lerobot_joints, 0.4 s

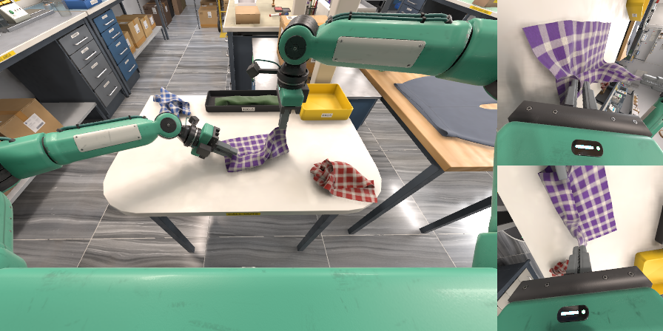R joints 108 32 -99 104 105 -87 -19, 550 -99 145, 0 1 -100, 100 0 0, 2. L joints 76 49 -91 110 119 -37 38, 535 55 33, 1 -84 -55, -1 -55 84, 11. Torso joints 524. Base. Head 0 52. Camera 130 1 488, 61 0 -79, 0 -100 0
{"right_j1.pos": 107.8, "right_j2.pos": 31.7, "right_j3.pos": -98.8, "right_j4.pos": 103.9, "right_j5.pos": 104.9, "right_j6.pos": -86.7, "right_j7.pos": -19.3, "right_grip.pos": 2, "left_j1.pos": 76.4, "left_j2.pos": 49.5, "left_j3.pos": -90.5, "left_j4.pos": 110.1, "left_j5.pos": 118.7, "left_j6.pos": -36.7, "left_j7.pos": 38.1, "left_grip.pos": 10, "t1.pos": 524.0, "forward.pos": 0.0, "left.pos": 0.0, "turn_left.pos": 0.0, "pan.pos": 0.0, "tilt.pos": 52.0}

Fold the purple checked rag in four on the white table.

{"right_j1.pos": 107.8, "right_j2.pos": 31.7, "right_j3.pos": -98.8, "right_j4.pos": 104.0, "right_j5.pos": 104.8, "right_j6.pos": -86.7, "right_j7.pos": -19.2, "right_grip.pos": 0, "left_j1.pos": 76.3, "left_j2.pos": 49.2, "left_j3.pos": -90.6, "left_j4.pos": 110.0, "left_j5.pos": 118.6, "left_j6.pos": -36.5, "left_j7.pos": 38.3, "left_grip.pos": 1, "t1.pos": 523.9, "forward.pos": 0.0, "left.pos": 0.0, "turn_left.pos": 0.0, "pan.pos": -0.1, "tilt.pos": 52.0}
